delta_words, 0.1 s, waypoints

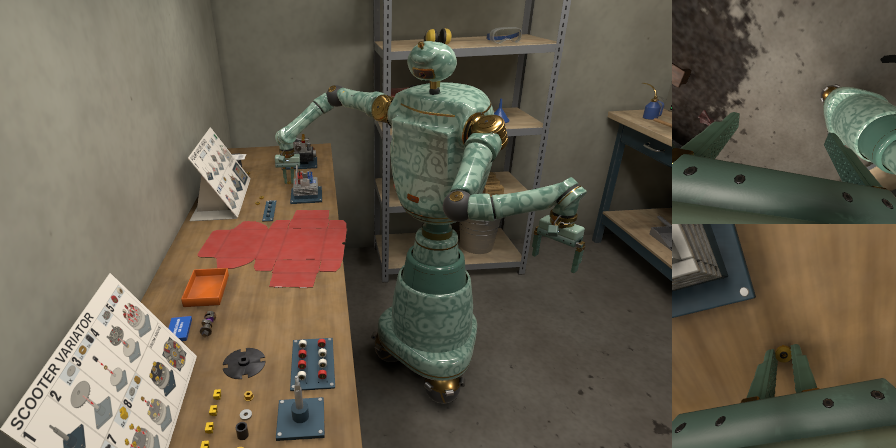R -251 816 2042, -1 100 -1, -100 -1 -5, 20. L 609 749 1176, 0 100 0, -61 0 79, 110. Base. Camera 832, -2 46 89, 100 4 0

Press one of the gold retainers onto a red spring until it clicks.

R right 7 up 44 near 18 tipaway 0 close 19 L up 1 near 1 B499500500
